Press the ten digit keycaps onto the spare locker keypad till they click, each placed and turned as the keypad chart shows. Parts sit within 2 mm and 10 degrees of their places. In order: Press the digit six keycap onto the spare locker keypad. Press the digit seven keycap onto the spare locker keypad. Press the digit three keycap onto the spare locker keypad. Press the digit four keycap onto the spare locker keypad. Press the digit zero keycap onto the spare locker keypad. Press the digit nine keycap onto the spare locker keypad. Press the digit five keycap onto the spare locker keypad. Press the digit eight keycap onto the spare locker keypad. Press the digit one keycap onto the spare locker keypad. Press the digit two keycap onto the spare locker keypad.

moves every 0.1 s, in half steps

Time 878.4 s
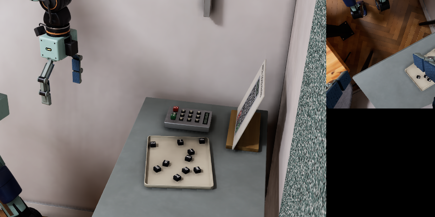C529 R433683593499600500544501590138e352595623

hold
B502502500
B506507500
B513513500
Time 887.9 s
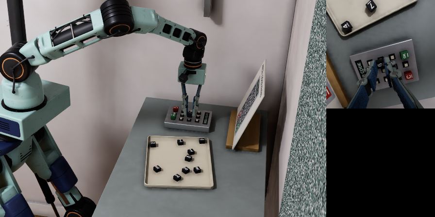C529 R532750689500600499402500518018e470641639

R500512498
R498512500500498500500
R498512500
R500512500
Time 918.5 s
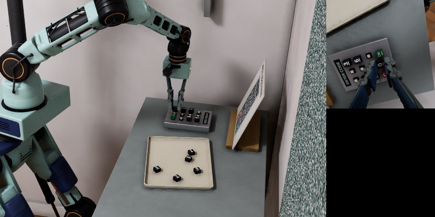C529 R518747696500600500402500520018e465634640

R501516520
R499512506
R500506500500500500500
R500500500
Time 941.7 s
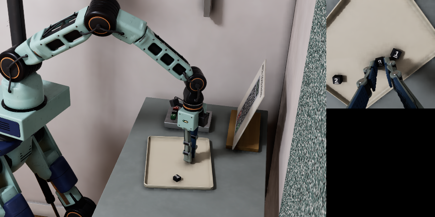C529 R529759631500600500549500587018e461634622

hold
hold
hold
hold
R500488500
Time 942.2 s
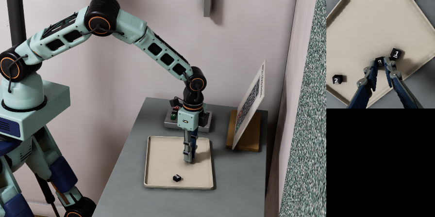C529 R529759631500600500549500587018e461634622

R500474502
R499460506500490500500
R498450514500476500500
R498448529500456500500
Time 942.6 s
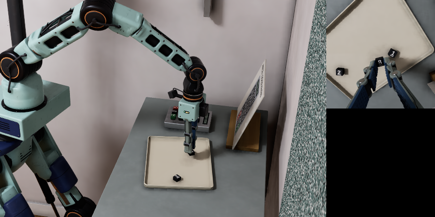C529 R529750633500600500538500593018e457630622

R497452543500436500500
R497470553500422500500
R495486559500414502500
R494498561500410500500e507510495
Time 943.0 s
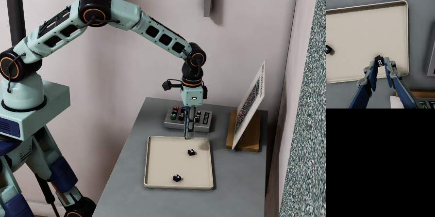C529 R528744643500600500487500599018e456628623

R495500559500410500500e509512495
R495500559500410500500e512514498
R496500561500412500500e512516500
R495500559500412500500
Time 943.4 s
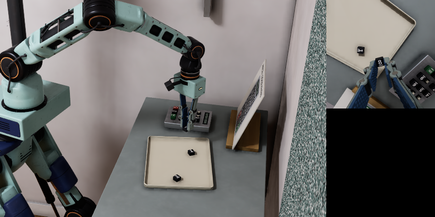C529 R527744658500600500422500563018e458631623

R495500557500410500500
R496500561500408500500
R495500559502412500500
R495500559502410500500
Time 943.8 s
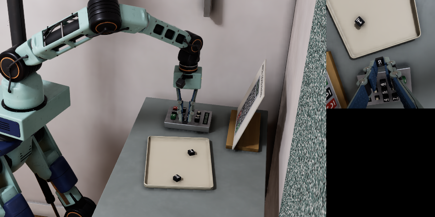C529 R526744671500600500400500499018e462634624

R495500559500410498500e519526506
R495502559500412498500
R495502559500410500500
R495502559500410500500
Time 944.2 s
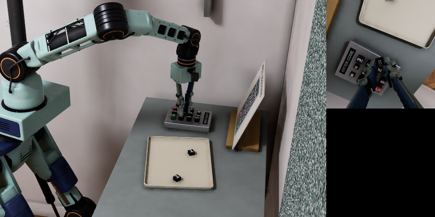C529 R526744683500600500418500443018e466640627

R495504559500412500500
R495508557500416500500
R496514549502426500500
R498518534502446498500e517528510
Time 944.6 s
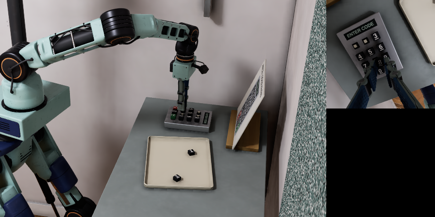C529 R525746695500600500471500404018e470646632

R499520522502466498500
R499516510500484500500
R499512504500494500500
R500506500
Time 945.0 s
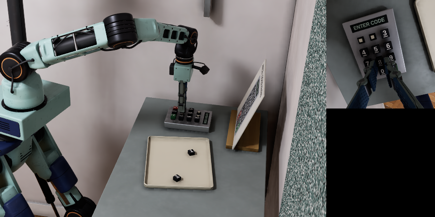C529 R525749698500600500482500402018e472649632

R500502498500500500500
hold
hold
R500502502
R499506504
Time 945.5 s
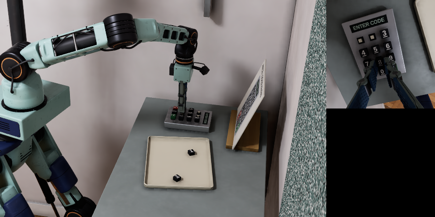C529 R525750698500600500482500402018e472650632

R499508506
R501506504500498500500
R500506502
R500508500
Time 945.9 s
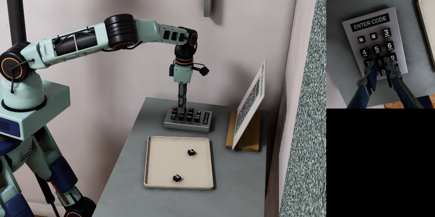C529 R524751699500600500483500401018e473650633

R500506500
hold
R500502500
hold
hold
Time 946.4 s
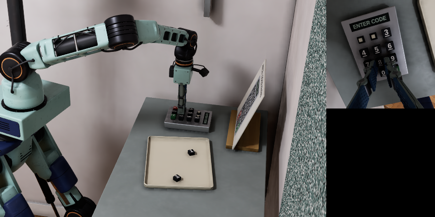C529 R524752698500600500483500402018e473651633

hold
R500500500500500500510
R500500500500500500505
hold
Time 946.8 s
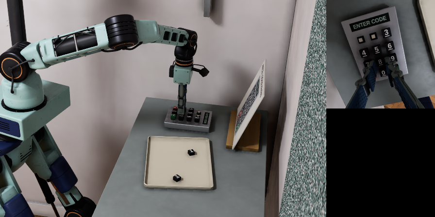C529 R524752698500600500483500401026e473651633

hold
R500502500
R500498500
R500494500
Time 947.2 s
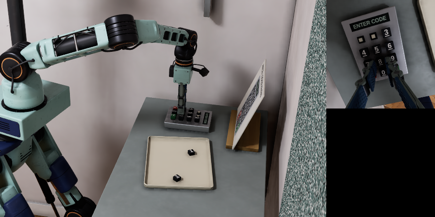C529 R524752698500600500483500401023e473651633

R500492500
hold
hold
R500498500500500500477
hold
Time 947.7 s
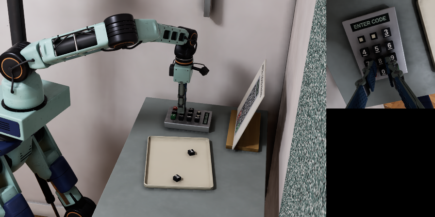C529 R524751698500600500483500401023e473650633

R500500500
hold
hold
hold
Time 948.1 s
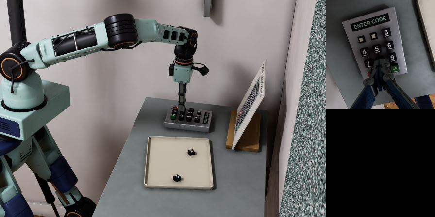C529 R524751698500600500483500401000e473650633

hold
R504506499
R508510499
R506512499
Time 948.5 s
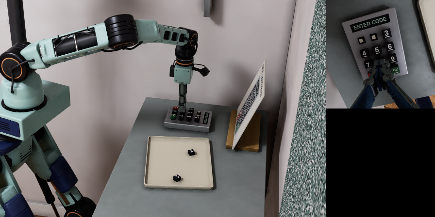C529 R525752698500600500483500401000e473651634

R502512500
R500512500
R500516500
hold
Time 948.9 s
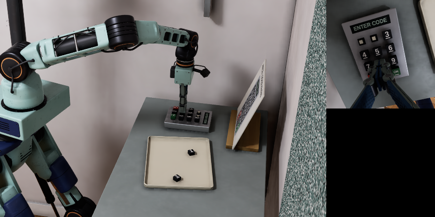C529 R525752698500600500483500401000e473651634

R500512500
R500506500
R500500500
R500498500
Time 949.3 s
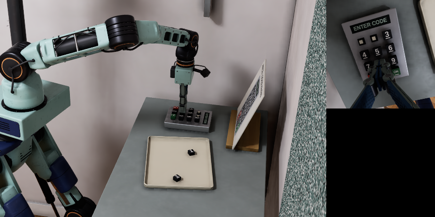C529 R525752698500600500483500401000e473651634

hold
hold
hold
R500490500
R500480498500502500530
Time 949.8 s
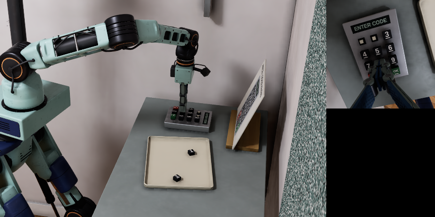C529 R525752698500600500483500401000e473651634

R500472486500508500500
R502472468500516500500
R506478439500530500500e483482460
R509488412500544500500
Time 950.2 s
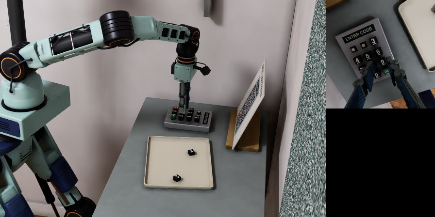C529 R526746691500600500470500405030e470646629

R512498390500554502500
R513502379500560502500
R513508377500562500500
R513514377500562500500e473494445
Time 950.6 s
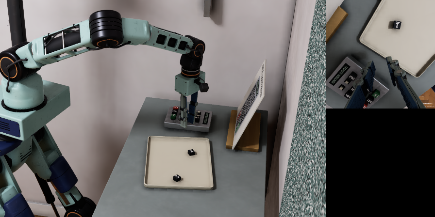C529 R529746666500600500433500426030e463642616

R511520382500560500500e478504450
R511526398500552500500
R509526424498538500500
R506524453498522500500
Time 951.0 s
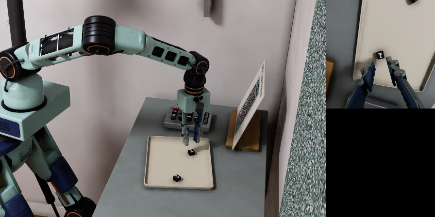C529 R531752643500600500409500459030e459643608

R503520477498512500500
R499514494
hold
hold
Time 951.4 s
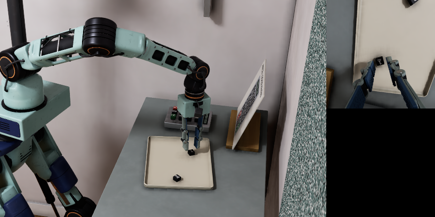C529 R531754641500600500408500462030e460645607

hold
R502510502
R502520504
R502524502
R502520500
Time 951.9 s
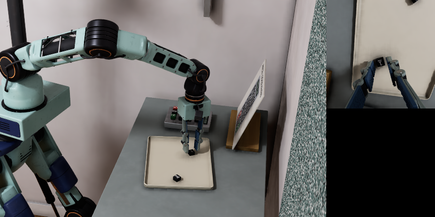C529 R531758642500600500408500462030e461646607

R502512500
R500506500
hold
hold
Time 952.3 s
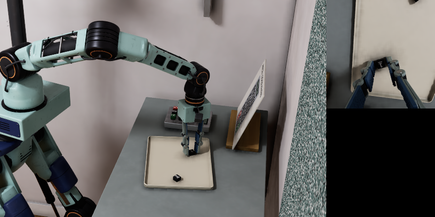C529 R531760642500600500408500462030e462647607

R500500500500500500470
hold
hold
hold
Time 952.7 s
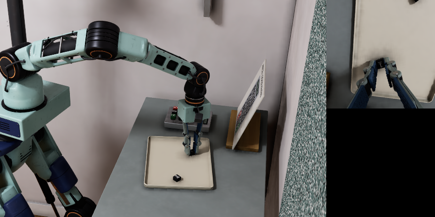C529 R531760642500600500408500462018e462647607

hold
hold
hold
hold
R500488500
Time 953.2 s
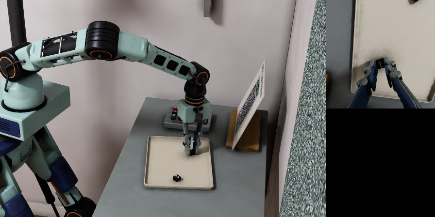C529 R531760642500600500408500462018e462647607

R500474502500502500500
R502458512500510500500
R503450524500522500500
R508448545500544502500
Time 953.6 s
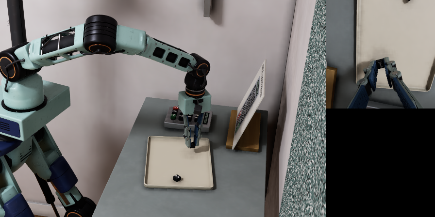C529 R532752644500600500405500469018e460643609

R510454565500564502500e510476547
R512470581500580500500e517482558
R513486589500586500500e521488568
R516494593502590500500e523496574
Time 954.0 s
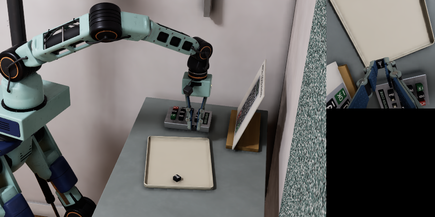C529 R534745661500600500403500525018e464639622

R516498593502592500500e521500574
R514500593500592500500e520502576
R514500591500592500500e518506578
R514502591500592500500e514510577
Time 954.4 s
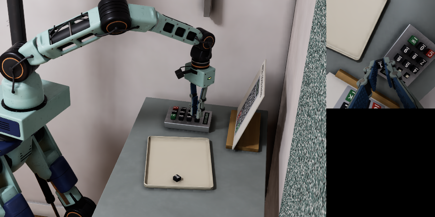C529 R538744680499600499441500581018e468639639

R514504591502590500500
R513508585502584500500
R512514575500576500500
R509518555500556500500
